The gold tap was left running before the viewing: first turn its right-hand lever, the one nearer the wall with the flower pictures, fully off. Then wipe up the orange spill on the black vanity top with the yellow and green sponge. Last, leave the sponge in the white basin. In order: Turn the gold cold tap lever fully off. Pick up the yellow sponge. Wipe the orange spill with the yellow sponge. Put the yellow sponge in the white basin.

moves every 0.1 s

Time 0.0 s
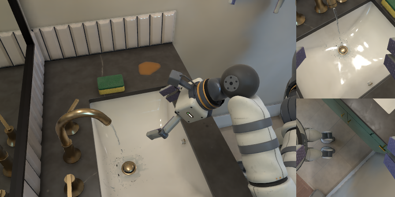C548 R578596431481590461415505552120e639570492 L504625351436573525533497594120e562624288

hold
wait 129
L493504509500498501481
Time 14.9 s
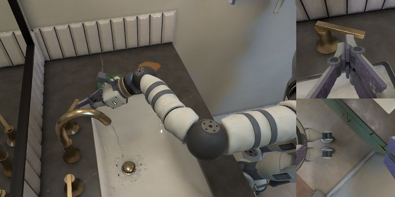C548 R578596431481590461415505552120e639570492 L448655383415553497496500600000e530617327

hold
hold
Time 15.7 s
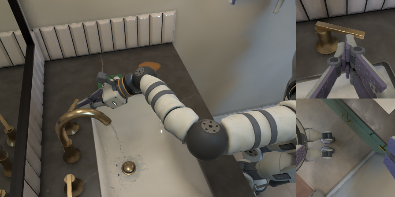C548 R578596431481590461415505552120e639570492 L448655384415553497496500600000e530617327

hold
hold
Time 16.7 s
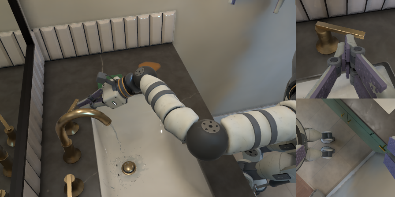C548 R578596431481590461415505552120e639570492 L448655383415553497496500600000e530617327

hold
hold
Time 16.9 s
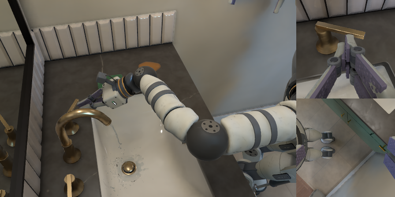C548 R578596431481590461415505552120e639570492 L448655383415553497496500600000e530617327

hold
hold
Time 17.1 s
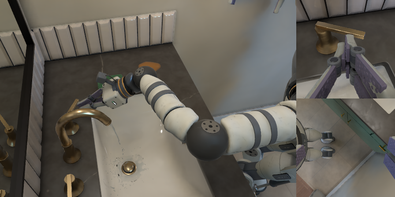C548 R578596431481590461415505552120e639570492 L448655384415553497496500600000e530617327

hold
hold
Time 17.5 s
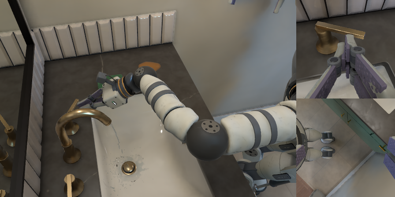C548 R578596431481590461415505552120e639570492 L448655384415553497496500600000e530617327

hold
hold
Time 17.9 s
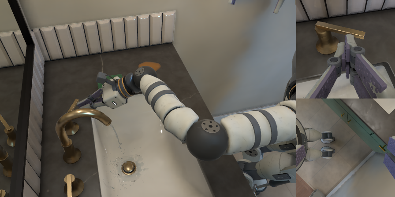C548 R578596431481590461415505552120e639570492 L448655384415553497496500600000e530617327

hold
hold
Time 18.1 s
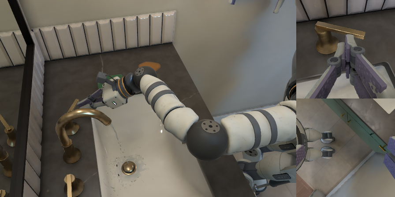C548 R578596431481590461415505552120e639570492 L448655384415553497496500600000e530617327

hold
hold
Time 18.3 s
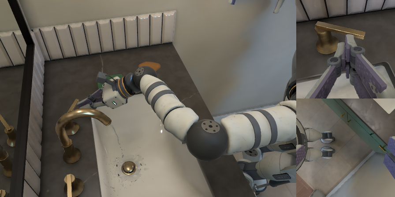C548 R578596431481590461415505552120e639570492 L448655384415553497496500600000e530617327

hold
hold
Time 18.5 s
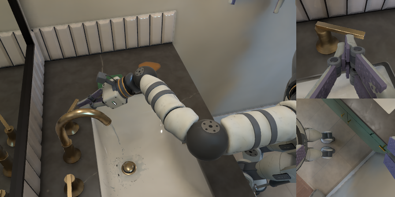C548 R578596431481590461415505552120e639570492 L448655383415553497496500600000e530617327

hold
hold
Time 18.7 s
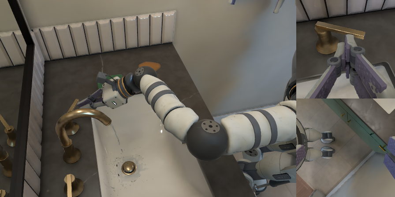C548 R578596431481590461415505552120e639570492 L448655384415553497496500600000e530617327

hold
hold
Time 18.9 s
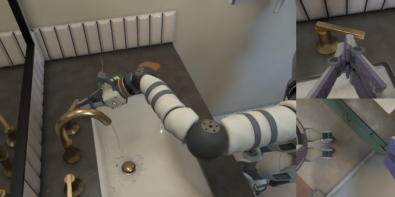C548 R578596431481590461415505552120e639570492 L448655384415553497496500600000e530617327

hold
hold
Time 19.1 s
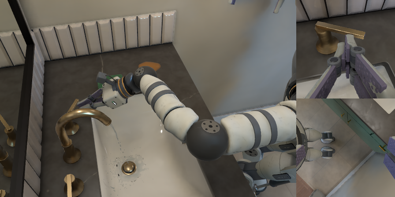C548 R578596431481590461415505552120e639570492 L448655384415553497496500600000e530617327

hold
hold
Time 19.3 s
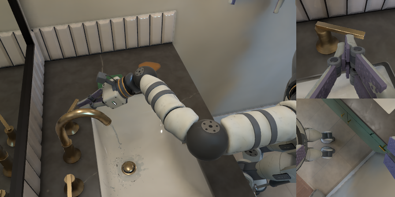C548 R578596431481590461415505552120e639570492 L448655384415553497496500600000e530617327

hold
hold
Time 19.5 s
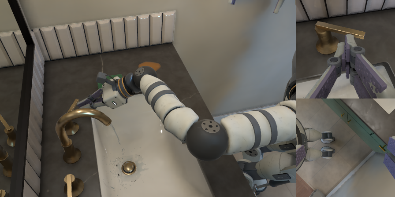C548 R578596431481590461415505552120e639570492 L448655384415553497496500600000e530617327

hold
hold
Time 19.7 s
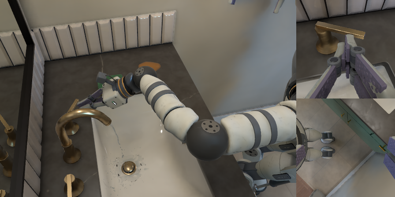C548 R578596431481590461415505552120e639570492 L448655383415553497496500600000e530617327

hold
hold
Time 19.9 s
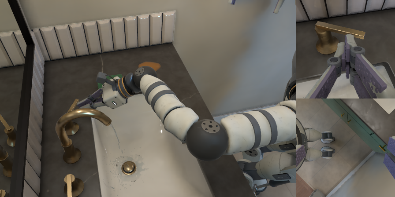C548 R578596431481590461415505552120e639570492 L448655383415553497496500600000e530617327

hold
hold
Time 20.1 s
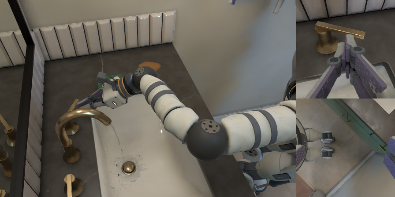C548 R578596431481590461415505552120e639570492 L448655383415553497496500600000e530617327

hold
hold
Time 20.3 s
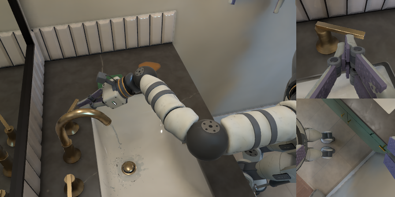C548 R578596431481590461415505552120e639570492 L448655384415553497496500600000e530617327

hold
hold
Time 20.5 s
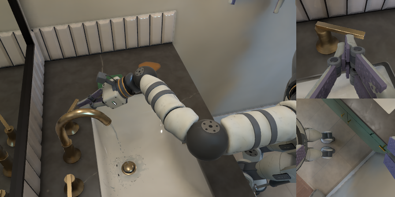C548 R578596431481590461415505552120e639570492 L448655383415553497496500600000e530617327

hold
hold
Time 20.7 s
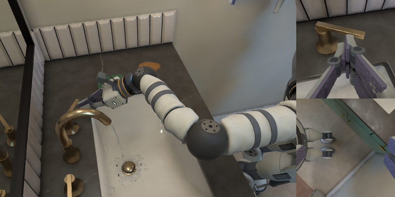C548 R578596431481590461415505552120e639570492 L448655384415553497496500600000e530617327

hold
hold
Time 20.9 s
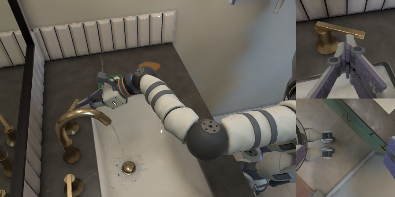C548 R578596431481590461415505552120e639570492 L448655383415553497496500600000e530617327

hold
hold
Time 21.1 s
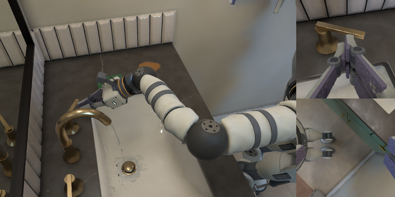C548 R578596431481590461415505552120e639570492 L448655384415553497496500600000e530617327

hold
hold
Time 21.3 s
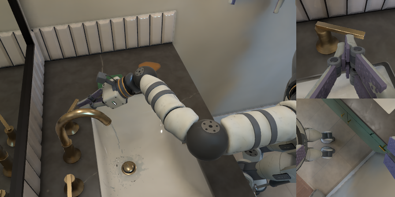C548 R578596431481590461415505552120e639570492 L448655383415553497496500600000e530617327

hold
hold
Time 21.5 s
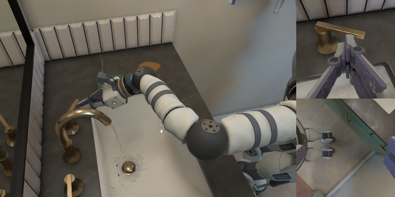C548 R578596431481590461415505552120e639570492 L448655384415553497496500600000e530617327

hold
hold
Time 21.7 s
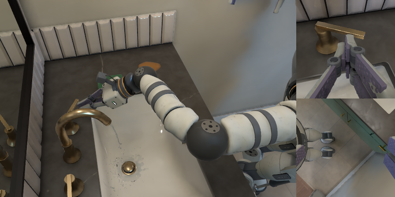C548 R578596431481590461415505552120e639570492 L448655384415553497496500600000e530617327

hold
L494499502500498500500
